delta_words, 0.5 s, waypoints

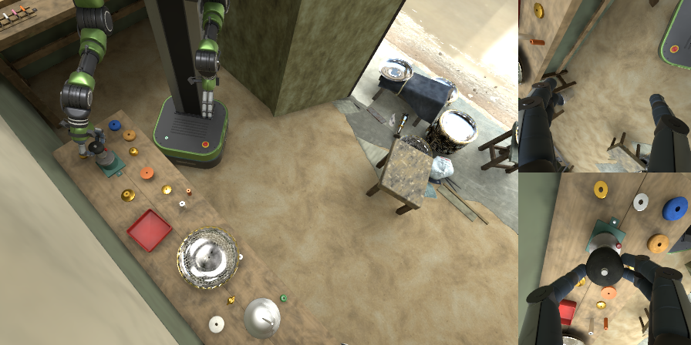R -551 1060 550, 0 100 -1, 26 1 97, 45, tips 0 -32 145, 12 30 147, -12 30 146. L -124 1068 777, -2 90 -43, 4 43 90, 126, tips 0 75 145, 12 -74 147, -12 -74 147. Base. Camera 1226, 8 91 40, 100 -9 0

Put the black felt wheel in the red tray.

R right 1 up 49 away 59 tipaway 0 close 15t500510498i500494499m500494499 L right 0 B500500500
